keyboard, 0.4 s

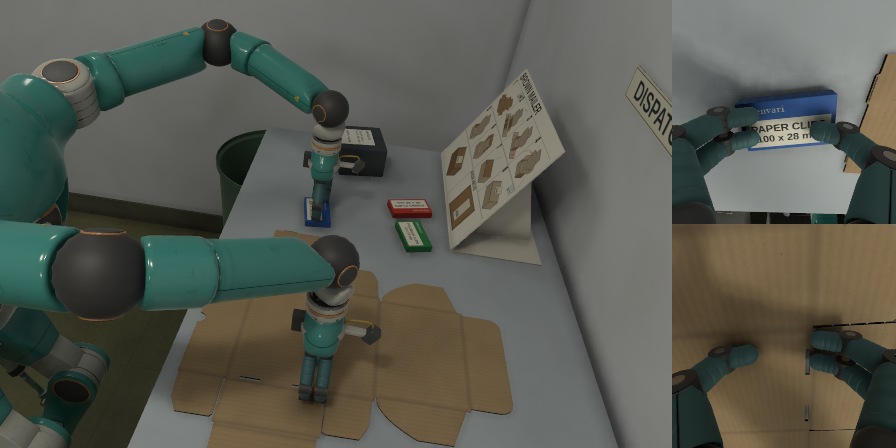R 56 735 613, 0 100 0, -11 0 -99, 45, tips 0 -32 130, 12 31 130, -12 31 130. L 48 723 1061, 0 100 0, -10 0 -100, 44, tips 0 32 129, 12 -30 130, -12 -30 130. Base. Camera 1537, 7 58 81, 99 -12 0

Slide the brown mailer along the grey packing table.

R> r4 w6 L> a7 r1 w24 z2 index 0 0 1 middle 0 0 1
